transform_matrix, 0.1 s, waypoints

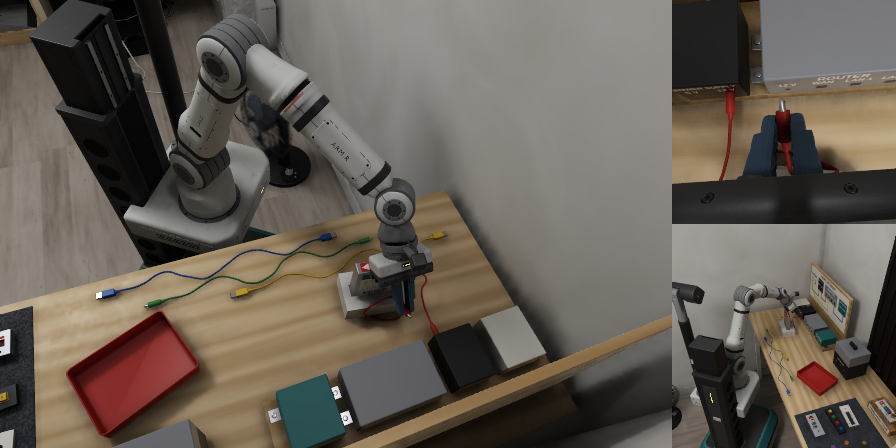R 610 -246 125, 35 -46 -82, -81 -59 -1, 11. Base. Camera 499 -635 940, -7 55 -84, 96 26 9
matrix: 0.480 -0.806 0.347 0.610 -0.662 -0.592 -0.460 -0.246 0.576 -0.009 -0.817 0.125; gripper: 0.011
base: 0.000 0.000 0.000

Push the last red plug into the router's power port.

matrix: 0.491 -0.835 0.248 0.612 -0.730 -0.549 -0.407 -0.254 0.476 0.019 -0.879 0.124; gripper: 0.000
